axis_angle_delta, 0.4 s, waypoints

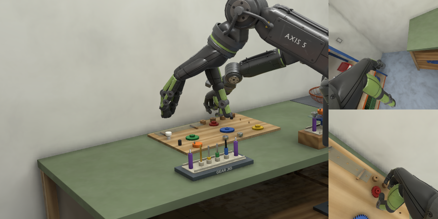R 568 -574 898, 4 -3 -100, 78 -63 5, 17, tips 17 24 107, 17 69 108, 6 44 74, -10 40 66, -21 39 59. L 312 474 1224, 0 0 -100, -100 0 0, 96, tips 15 12 123, 21 -106 124, 4 -106 125, -13 -107 122, -28 -104 102. Base. Camera 6 1472 1517, 34 -90 -26, -94 -34 -6

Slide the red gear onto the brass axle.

right position: -0.1 0.0 -3.1; rotation: 0.16 0.99 -0.02 0.6; thumb: 0.0 0.0 0.0; index: 0.0 0.0 0.0; middle: 0.0 0.0 0.0; ring: 0.0 0.1 -0.1; little: 0.0 0.0 0.0
left position: 0.0 0.0 0.0
base: 0.0 0.0 0.0
